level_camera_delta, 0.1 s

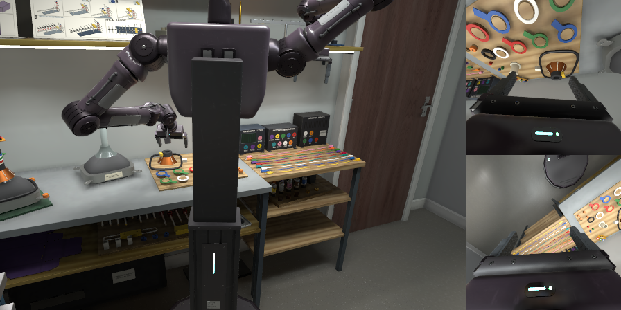R 314 156 1275, 0 100 0, -99 0 17, 110. L -263 487 1387, 0 82 57, -100 0 1, 110. Base. Camera 661, 1 36 93, 100 -3 0

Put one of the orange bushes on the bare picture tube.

R500500500500500500500 L500500500 B515498453
